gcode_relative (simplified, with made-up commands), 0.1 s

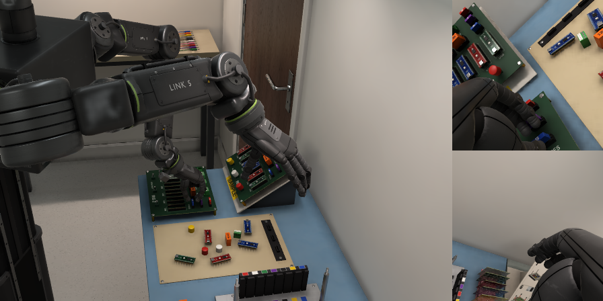R 560 -100 503, 0 0 -100, 100 0 0, 81, tips 13 -10 103, 18 89 104, 3 90 105, -11 90 102, -24 88 86. L 273 372 54, 0 0 -100, -89 -45 0, 13, tips 13 -27 105, 20 -52 105, 5 -52 106, -9 -33 56, -18 -33 49. Base. Camera 640 -829 1020, -19 82 -54, 97 24 3

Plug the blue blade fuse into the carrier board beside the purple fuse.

T2 G91 G1 X-0.2 Y0.1 Z-3.1 A0.0 B0.0 C0.0 S12.7
